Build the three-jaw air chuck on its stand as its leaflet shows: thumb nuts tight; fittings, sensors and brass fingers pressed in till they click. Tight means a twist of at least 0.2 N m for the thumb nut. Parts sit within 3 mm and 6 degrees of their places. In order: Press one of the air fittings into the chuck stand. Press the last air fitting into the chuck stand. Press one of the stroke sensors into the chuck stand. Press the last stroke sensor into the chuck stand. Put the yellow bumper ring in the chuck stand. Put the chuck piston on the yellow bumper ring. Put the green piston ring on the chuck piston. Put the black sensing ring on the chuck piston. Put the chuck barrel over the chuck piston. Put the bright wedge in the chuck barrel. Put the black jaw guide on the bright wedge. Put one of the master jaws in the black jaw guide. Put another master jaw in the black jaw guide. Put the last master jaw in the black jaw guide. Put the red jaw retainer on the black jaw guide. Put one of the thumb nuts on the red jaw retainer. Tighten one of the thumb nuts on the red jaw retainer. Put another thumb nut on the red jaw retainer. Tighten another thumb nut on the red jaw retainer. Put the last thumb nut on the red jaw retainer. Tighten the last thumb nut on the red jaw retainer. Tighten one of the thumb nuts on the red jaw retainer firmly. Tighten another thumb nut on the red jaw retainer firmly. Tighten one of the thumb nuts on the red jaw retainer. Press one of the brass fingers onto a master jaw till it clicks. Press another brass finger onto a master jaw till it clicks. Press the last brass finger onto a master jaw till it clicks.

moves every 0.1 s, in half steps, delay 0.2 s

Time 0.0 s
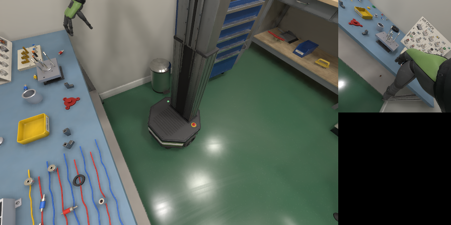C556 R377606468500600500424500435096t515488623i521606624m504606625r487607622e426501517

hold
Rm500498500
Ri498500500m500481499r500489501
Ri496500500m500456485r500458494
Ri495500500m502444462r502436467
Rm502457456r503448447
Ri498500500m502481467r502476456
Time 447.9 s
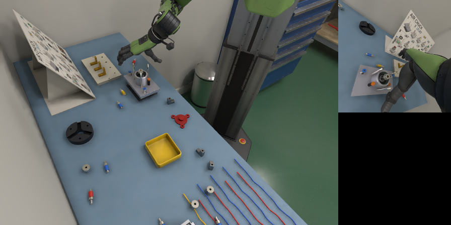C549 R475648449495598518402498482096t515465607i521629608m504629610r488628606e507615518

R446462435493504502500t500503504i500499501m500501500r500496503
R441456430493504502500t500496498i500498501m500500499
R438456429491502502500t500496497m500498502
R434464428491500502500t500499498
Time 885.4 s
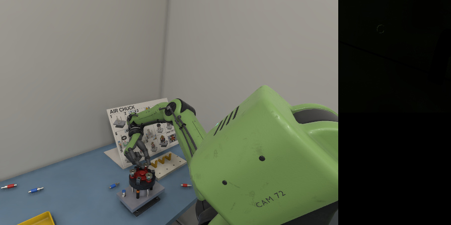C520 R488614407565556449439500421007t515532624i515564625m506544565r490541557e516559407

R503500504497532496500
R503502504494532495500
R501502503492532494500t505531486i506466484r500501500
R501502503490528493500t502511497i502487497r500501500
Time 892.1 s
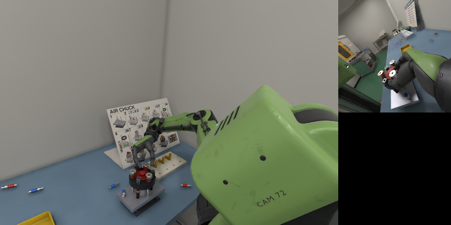C520 R488614407538545419409500458019t515523625i515570626m506543574r490540566e541569413

R497498496512472508500
R495498496508470506500
R496498494507470503500i500500501
R495498496504470502500
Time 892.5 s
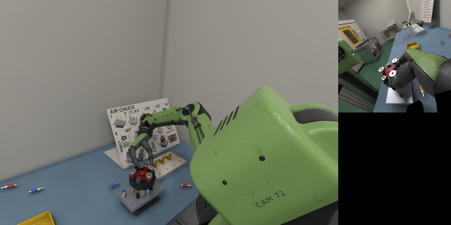C520 R488614407552555435422500438020t515523625i515571625m506543574r490540566e528561410

R497500496502470501500
R499500497500480500500
hold
R500498500
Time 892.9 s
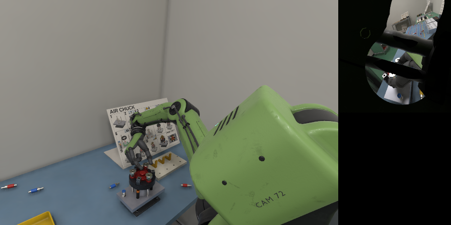C520 R488614407563557447435500424020t515523625i515572626m506543574r490540566e518559408

Rt500505500i500494500
Rt500506500i500493500
Ri500493500
Rt500505500i500493500
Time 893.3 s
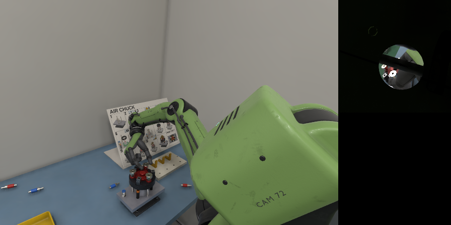C520 R488614407563557447436500423015t515526625i515568626m506543574r490540566e517559408

Rt501505500i501493500
Rt500501500i500496499
Rt502517495i504480493m500500499r500500499
Rt504533486i507466483m500500497r500500497
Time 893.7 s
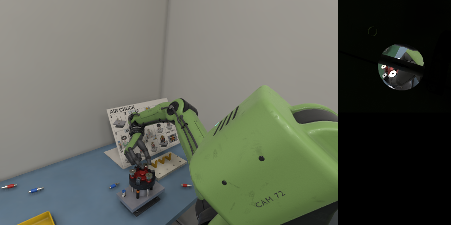C520 R488614407563557447436500424011t515528625i515564626m506543574r490540566e517559408

Rt506544477i509457474
Rm500500497r500500497
Rt506543477i510457474m500500497r500500497
Rm500500497
Rm500500497r500500497
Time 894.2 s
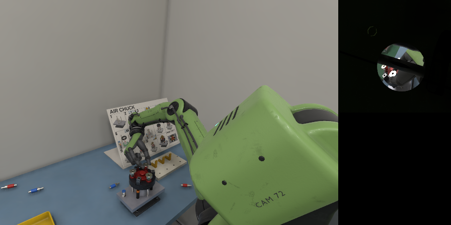C520 R488614407563557447435500424007t515531624i515563626m506544570r490541562e518559408

hold
Ri510455473m500500497r500501497
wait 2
R502500501500514500500m500500497r500501498
R503500504500526500500
